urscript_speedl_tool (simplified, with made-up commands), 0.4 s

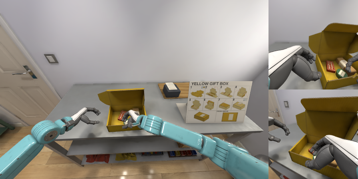R -61 498 291, -62 78 -5, -8 0 100, 30, tips 15 21 125, 21 66 125, 4 64 126. L -219 467 306, 69 69 19, 23 4 -97, 43, tips 15 -18 124, 21 -76 126, 4 -76 125. Base. Camera 602, 0 63 77, 100 0 0

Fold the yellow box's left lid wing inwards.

right: speedl(in_tool([-0.026, 0.000, 0.072, 0.00, -0.02, 0.00]), a=5)
right: rq_move(222)
right: set_thumb([0.000, 0.018, 0.000])
right: set_index([0.000, -0.015, 0.000])
right: set_middle([0.000, -0.019, 0.000])
left: speedl(in_tool([-0.022, -0.218, -0.088, 0.15, 0.13, -0.14]), a=5)
left: rq_move(140)
left: set_thumb([0.000, 0.000, 0.000])
left: set_index([0.000, 0.000, 0.000])
left: set_middle([0.000, 0.000, 0.000])
set_base([0.000, 0.000, 0.000])
